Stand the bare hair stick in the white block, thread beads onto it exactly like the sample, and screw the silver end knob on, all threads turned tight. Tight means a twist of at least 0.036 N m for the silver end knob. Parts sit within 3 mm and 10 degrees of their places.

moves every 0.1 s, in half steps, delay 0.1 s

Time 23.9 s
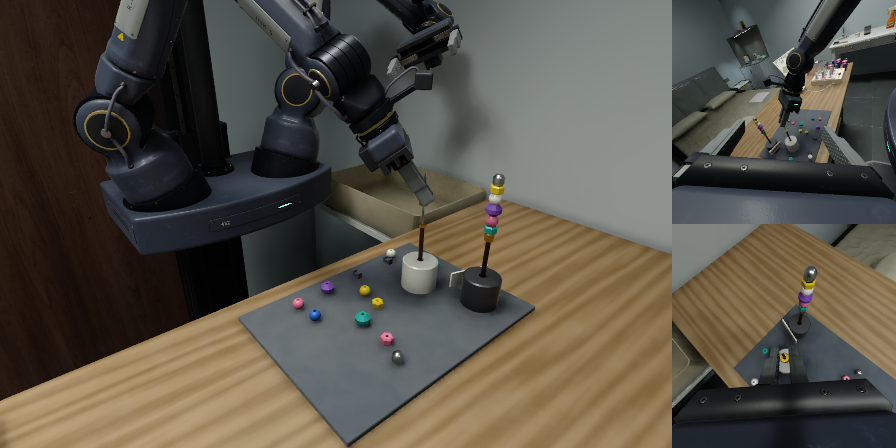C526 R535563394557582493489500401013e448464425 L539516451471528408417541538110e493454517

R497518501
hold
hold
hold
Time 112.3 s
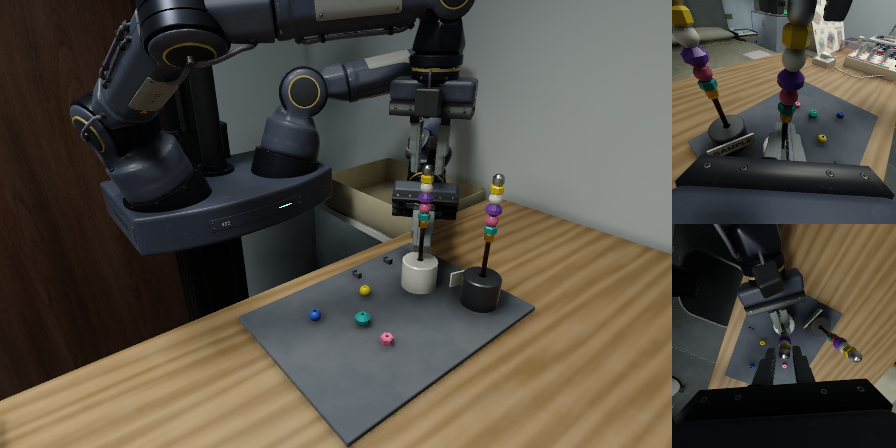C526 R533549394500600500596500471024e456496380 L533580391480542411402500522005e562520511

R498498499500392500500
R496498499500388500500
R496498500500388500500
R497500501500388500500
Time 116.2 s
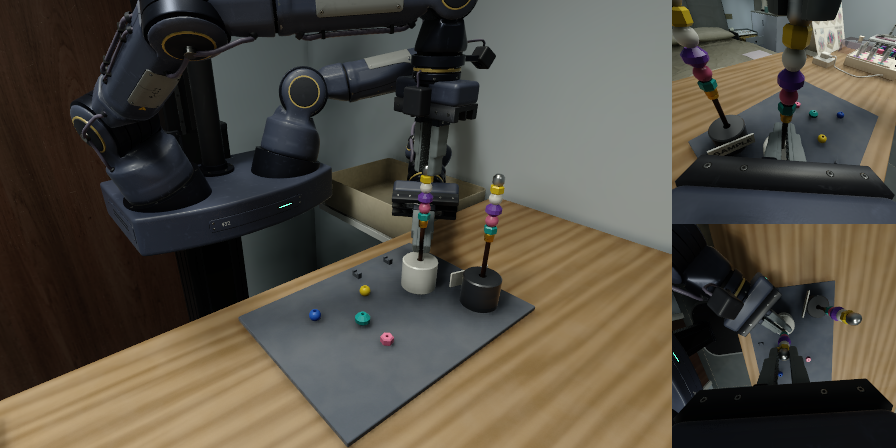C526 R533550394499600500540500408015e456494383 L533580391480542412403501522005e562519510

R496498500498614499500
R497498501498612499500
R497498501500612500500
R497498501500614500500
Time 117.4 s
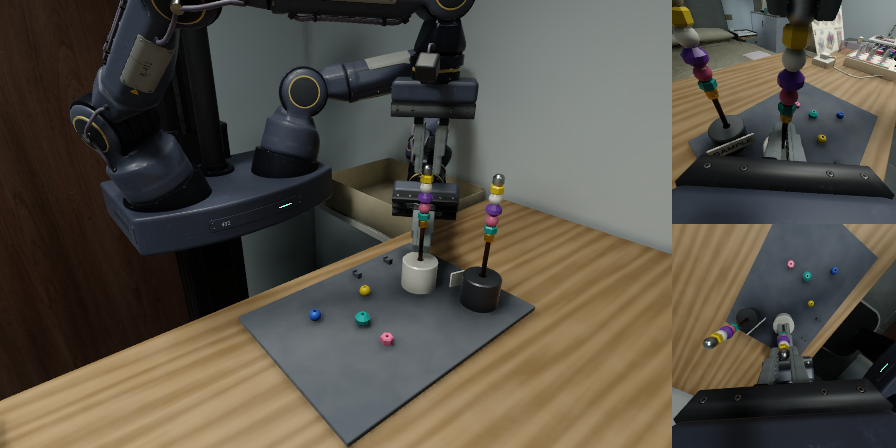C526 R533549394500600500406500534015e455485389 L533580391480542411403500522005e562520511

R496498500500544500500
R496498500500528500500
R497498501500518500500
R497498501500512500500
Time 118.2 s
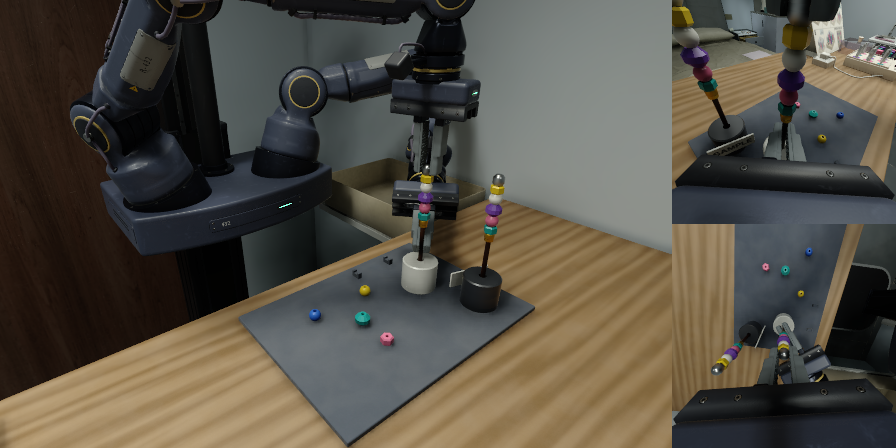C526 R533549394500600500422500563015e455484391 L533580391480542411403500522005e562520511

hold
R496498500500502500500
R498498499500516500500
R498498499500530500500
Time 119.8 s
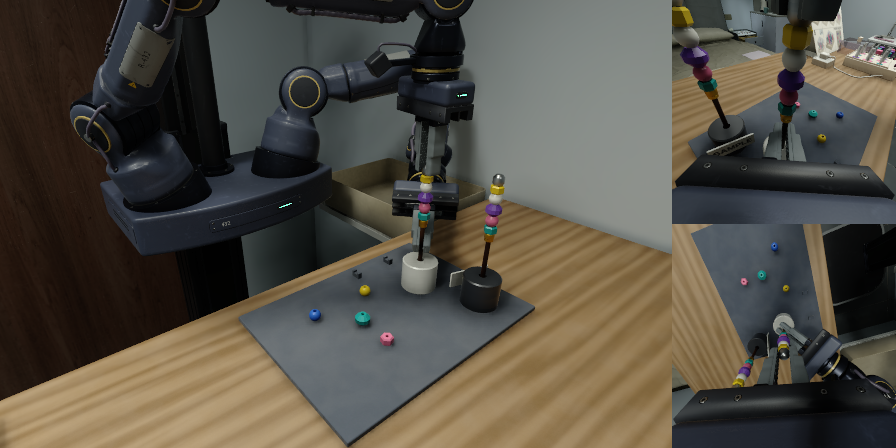C526 R533549394501600500458500591015e455482393 L533580391479542411403500523005e562521511

hold
hold
R497498501
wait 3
L499498502
L502498518
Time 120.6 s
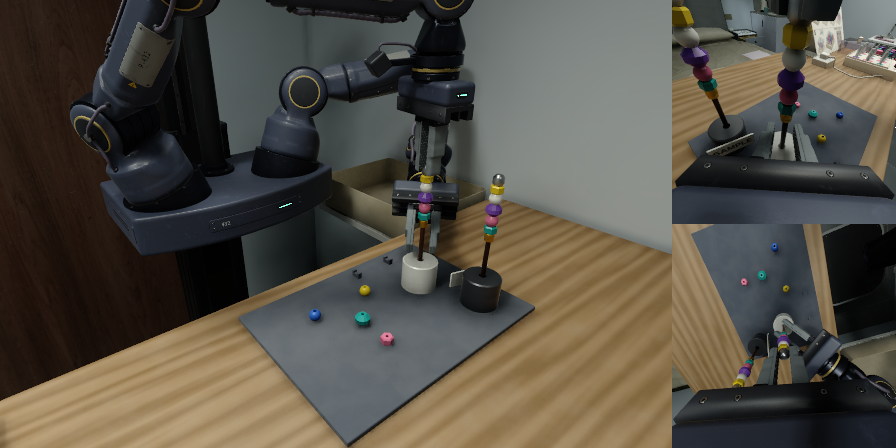C526 R533549394500600500458500591015e455482393 L533580391480542411403500523025e562520511

R499500502 L506496539
L512484569
R499500504500500500510 L515470589
R497500501500500500503 L517456596
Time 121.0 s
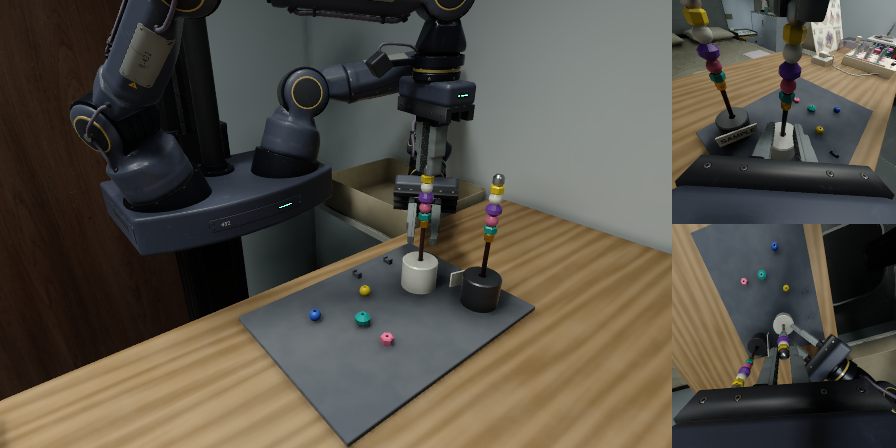C526 R534550394500600500458500591015e455482393 L535579399480542412403500522025e560523522

L517448590e440520618
L512454569e448510585
L508466546e462508554
L502482522e481510527
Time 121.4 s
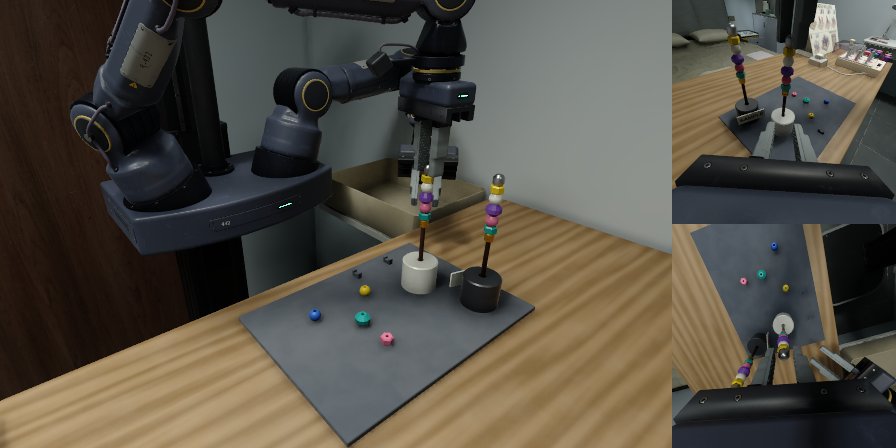C526 R534550395500600500458500591018e455482393 L539569419480542412402500522025e547527548

L499494508500500500500e493504512
Le501502498
R496498500500500500512
hold
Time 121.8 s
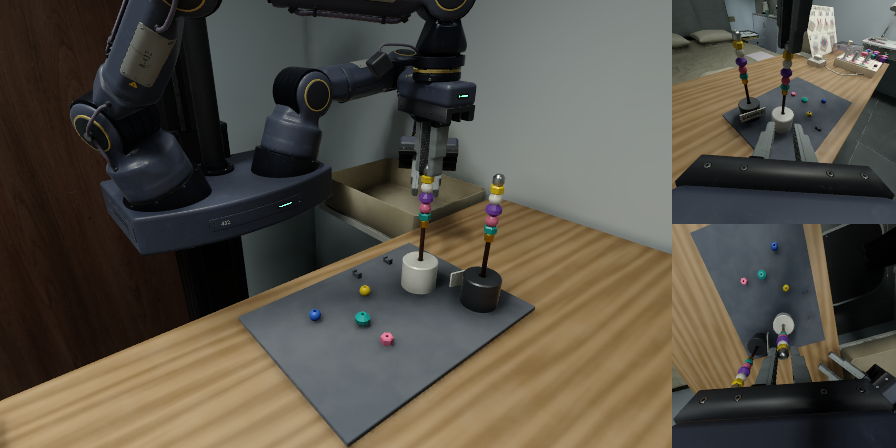C526 R534550395500600500458500591018e455482393 L539568421480542412402500522025e546527549

R497498501
hold
hold
hold
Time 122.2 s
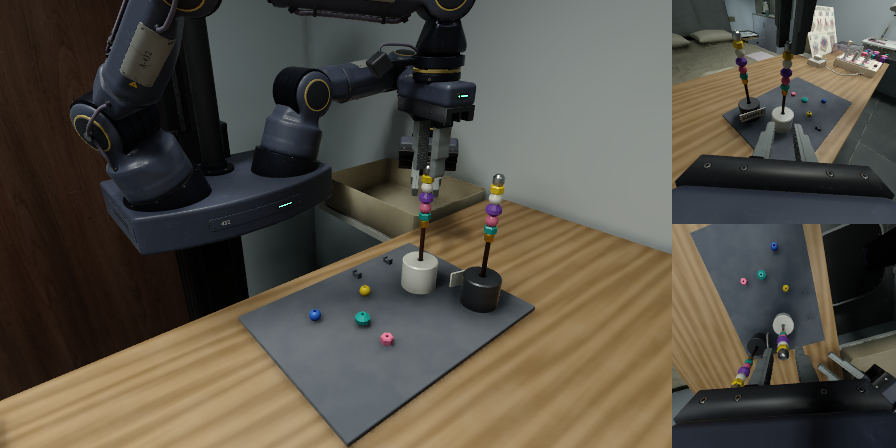C526 R534550395500600500458500591030e455482393 L539568421480542411402500522025e546528549

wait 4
R497484501
R496468500
R489452502498496495500
R481448504494492487500
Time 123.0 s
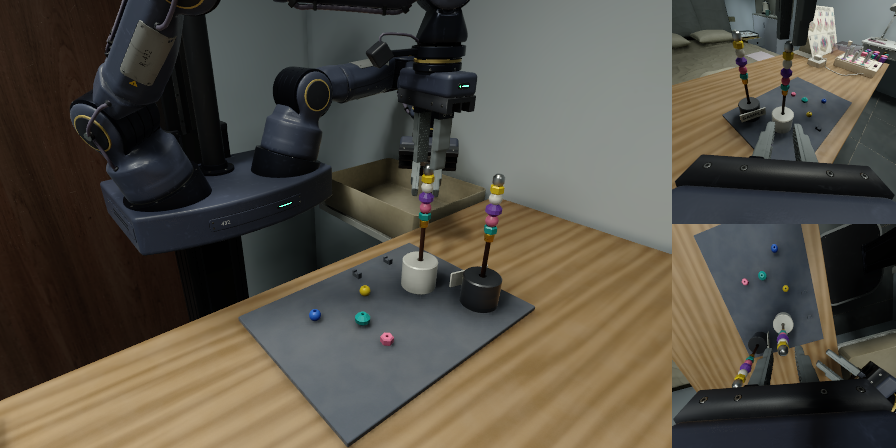C526 R534546395501600500458500591030e455481394 L539568421480542411402500522025e546528549

R472456506491488479500
R465468508489486474500
R462476511489484474500
R462476511487484473500
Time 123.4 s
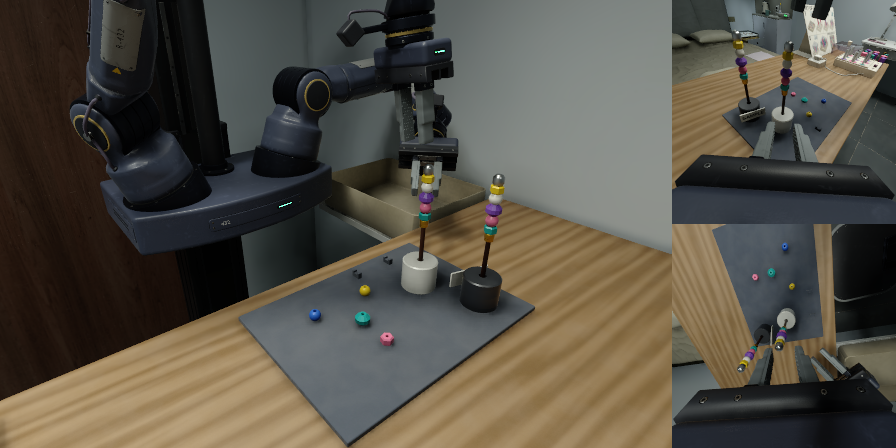C526 R528538396516599494451513586030e443472393 L539568421480542411403500522025e546528549

R462478511489484474500
R462476511489482472500
R462476509489482472500
R466478510488486476500
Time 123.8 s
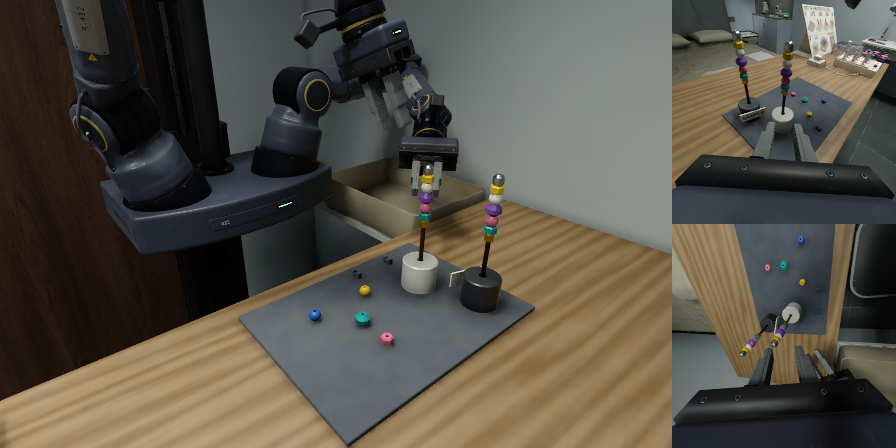C526 R520533398536593489445531577030e425463394 L539568421480542411403500522025e546528549

R473482509490488481500
R481488505494492487500
R489496502 L498498499
hold
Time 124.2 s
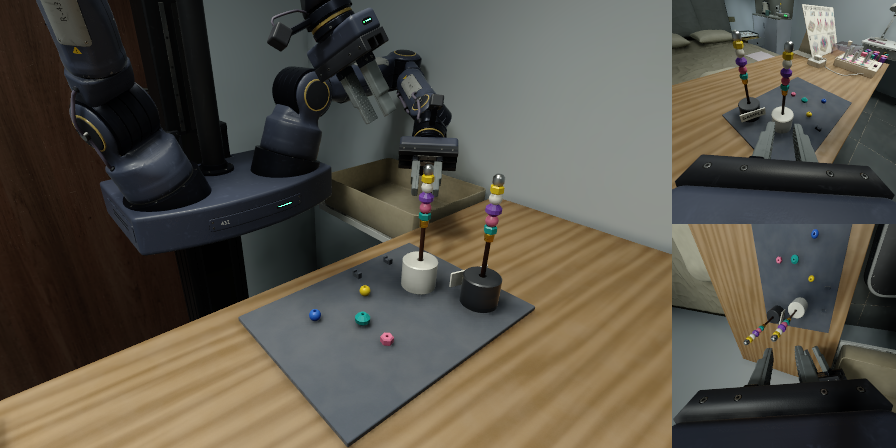C526 R516530400548586486444543571030e413459397 L539568421480542411402500522025e546528549

hold
hold
hold
hold
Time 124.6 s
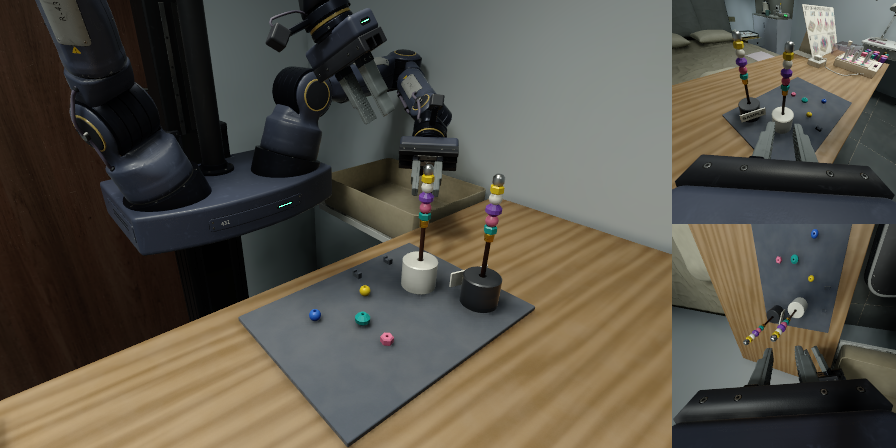C526 R516530400548587486444542571030e412459397 L539568421480542411402500522025e546528549

hold
hold
hold
hold
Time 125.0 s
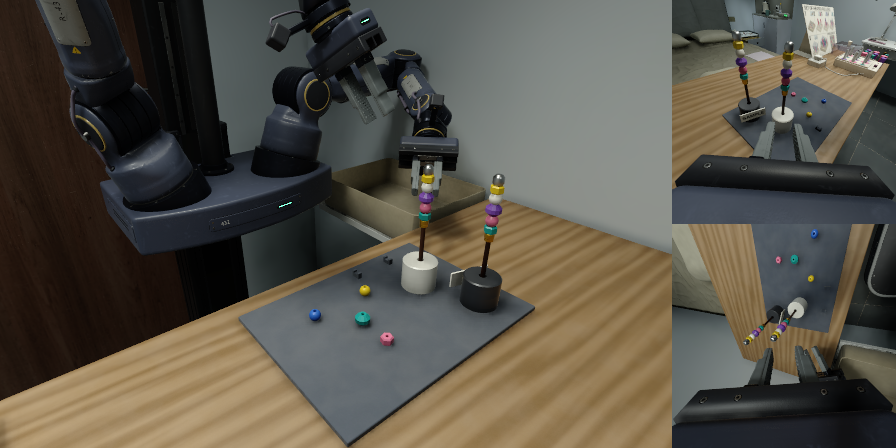C526 R516530400548587486444542571030e412459397 L539568421480542411402500522025e546528549

done
